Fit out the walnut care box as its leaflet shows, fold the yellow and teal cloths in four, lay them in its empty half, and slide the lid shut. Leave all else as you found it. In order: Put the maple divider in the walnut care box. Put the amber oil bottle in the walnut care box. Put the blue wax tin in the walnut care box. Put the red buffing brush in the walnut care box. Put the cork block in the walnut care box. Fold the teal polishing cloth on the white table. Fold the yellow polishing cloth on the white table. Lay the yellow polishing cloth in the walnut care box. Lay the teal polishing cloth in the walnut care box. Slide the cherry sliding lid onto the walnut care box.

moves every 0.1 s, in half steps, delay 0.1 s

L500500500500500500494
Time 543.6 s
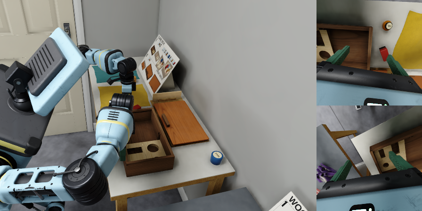C535 R477688438499600500491500600110e461645363 L474697530501600500491500600110e410654573

L510502511500498498500
L524506528501498494482
L542512549500496490500
L556514567501494486487
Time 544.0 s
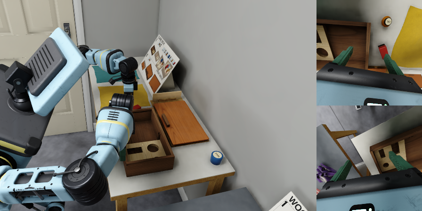C535 R477688437499600500491500600110e461645363 L478698536505600500489500599092e409655573

L566516577502492484500
L570516580504492482488
L570518580504492482500e509504496
L570518580502494482487
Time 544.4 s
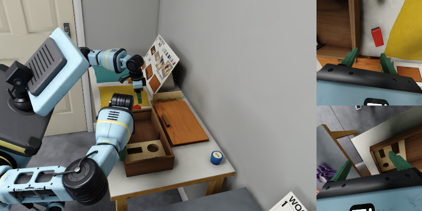C535 R477688438499600500491500600110e461645363 L491701551515599502484500599067e410657573

L571516582502494482500
L571518582504492482488
L573516583506492483500
L571516582506492483488
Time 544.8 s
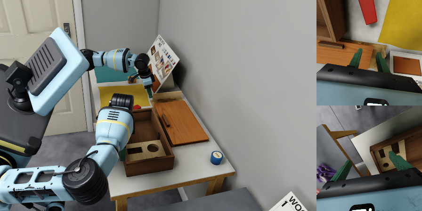C535 R477688438500600500491500600110e461644363 L508705571528596506478500598041e416660570

L570514580505492481500
L568514577504492482495
L557512565506494485500
L544510547505496489500
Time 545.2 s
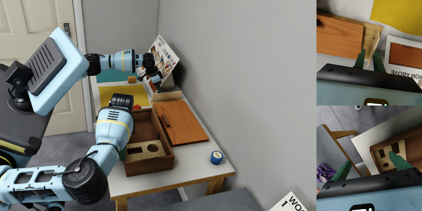C535 R477688438500600500491500600110e461644363 L520708585537592510473500596024e423662565

L526504529502498492500
L512502509
hold
hold
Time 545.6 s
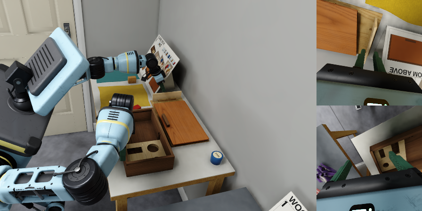C535 R477688438499600500491500600110e461644363 L524709590541591511472500596024e429664560

L500502500
L502520500
L502538500
L502546499e498516500
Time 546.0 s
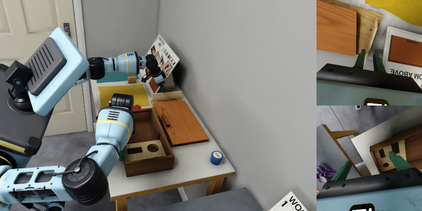C535 R477688438499600500491500600110e461644363 L525712590541591512472500596024e429665560

L500540498e500510502
L500524500
hold
L500502500
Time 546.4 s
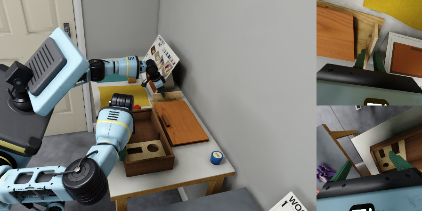C535 R477688438499600500491500600110e461644363 L525719590541591512472500596024e429667560

L500500500502500500476
L500500500
hold
hold
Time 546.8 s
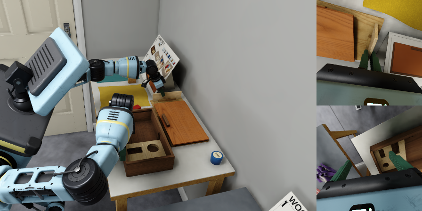C535 R477688438499600500491500600110e461644363 L525719590541591512472499596005e429667560

hold
hold
L500476500
L499450498
L496422491
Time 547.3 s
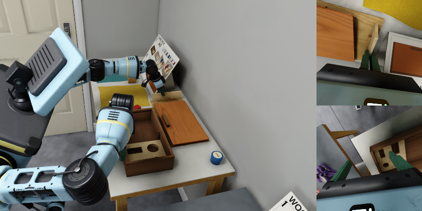C535 R477688438499600500491500600110e461645363 L525717590541591512472499596005e429667560

L492408480
L486410456
L477428433
L469454415e461470528
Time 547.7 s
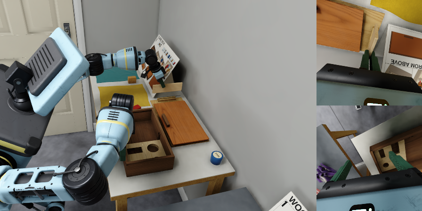C535 R477688438499600500491500600110e461644363 L523699585541590512472499596005e426659563

L463478403
L462494397
L462498397
L463502395
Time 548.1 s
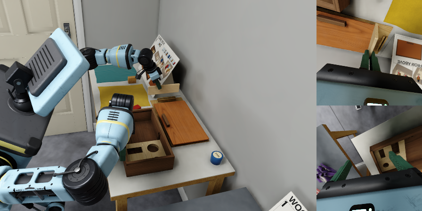C535 R477688438499600500491500600110e461645363 L516693566541590513472499596005e418655568

L463502395e493492503
L462502397498502501500e501484496
L462502397
L462502397
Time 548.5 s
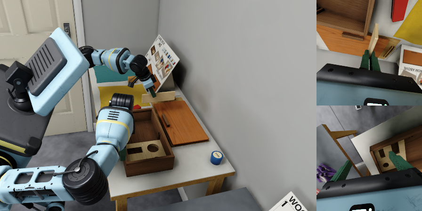C535 R477688438499600500491500600110e461645363 L508693543541590512473499596005e416653569

L463500395
L463500395
L462500397e529480472
L464500399
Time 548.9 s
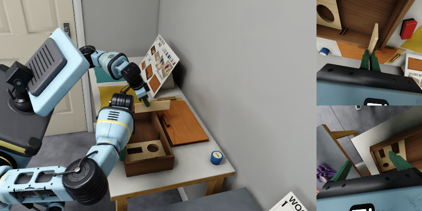C535 R477688438499600500491500600110e461645363 L500693521541590512473500596005e420651565

L464500399
L464502399500502500500
L468502408
L477512433e529490464
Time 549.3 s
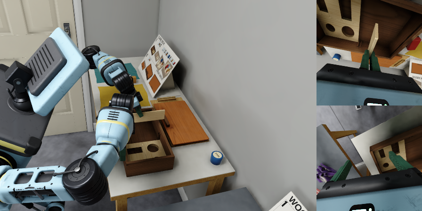C535 R477688438499600500491500600110e461644363 L493693499541590512473500596005e428648557

L484522461
L493518484
hold
hold
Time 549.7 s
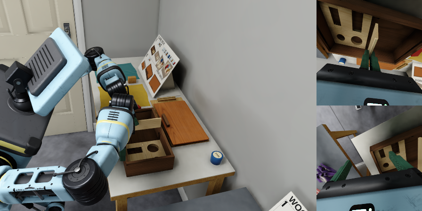C535 R477688438499600500491500600110e461645363 L489696489541590511474500596005e433647552

hold
L500508500498500500500
L498520500
L498528500
L500530500
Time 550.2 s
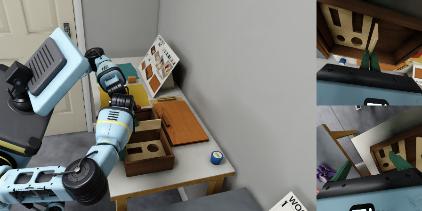C535 R477688438499600500491500600110e461644363 L489698489541591510474501596005e433648553

L500532500
L500532500
L500534500
L500536500e501510502
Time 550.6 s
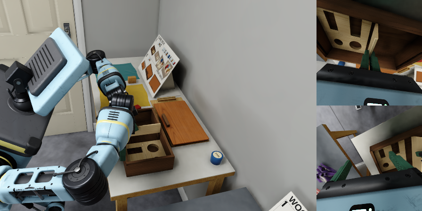C535 R477688438499600500491500600110e461645363 L489706489541591510474501596005e434653553

L500540500
L500542500
L500542502
L500536500
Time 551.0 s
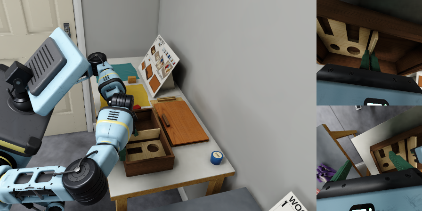C535 R477688438499600500491500600110e461644363 L489715489541591511474501596005e435656553

L500520500
L500508500500500500511
hold
hold
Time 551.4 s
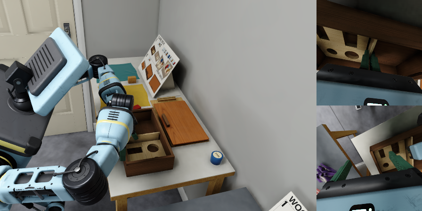C535 R477688438499600500491500600110e461644363 L489719489541591510474501596010e435658553

hold
hold
hold
L500474500
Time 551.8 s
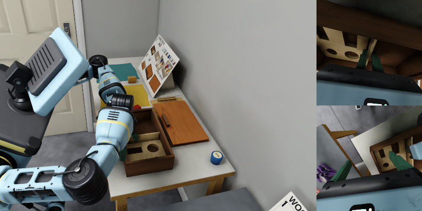C535 R477688438499600500491500600110e461644363 L489719489541591510474501596016e435658553

L498446501500500500503
L491424514500504500500e478458515
L478422534499510504507
L459448560498518508500
